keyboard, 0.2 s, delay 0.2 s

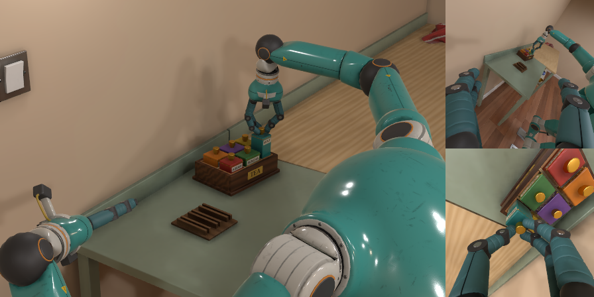R 113 782 1833, -4 98 17, -100 -4 -1, 7, tips 0 -14 145, 12 13 147, -12 7 146. L -214 617 1061, 19 27 94, 92 -38 -8, 126, tips 0 75 145, 12 -74 147, -12 -74 147. Base. Camera 918, 0 42 91, 100 -1 0

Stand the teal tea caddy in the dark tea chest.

R> f15 x7 index 0 -2 -1 middle 0 1 0
